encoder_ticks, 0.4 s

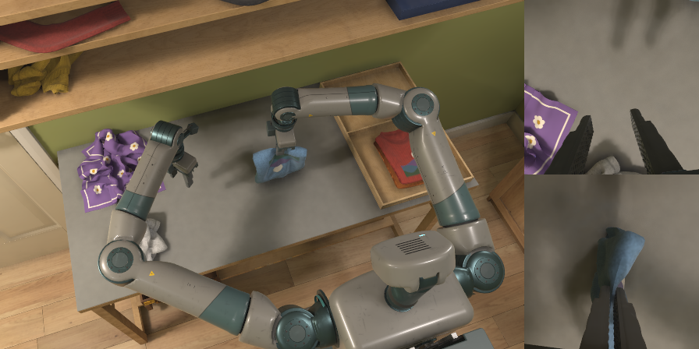R joints 112 3 -91 81 -75 92 -4, 600 96 1002, 11 0 -99, -98 14 -10, 6. L joints 109 56 -98 93 98 -94 -13, 630 406 941, 7 0 -100, -76 -64 -6, 50. Torso joints 553. Base. Camera -106 368 2191, 47 -14 -87, -30 -95 -1
3319,2082,1017,2965,1197,3099,2004,6,3293,2689,932,3109,3168,978,1896,50,553,0,0,2048

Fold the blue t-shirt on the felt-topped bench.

3390,2117,1041,3049,1269,3121,2262,7,3293,2689,932,3109,3168,978,1896,50,553,0,0,2048
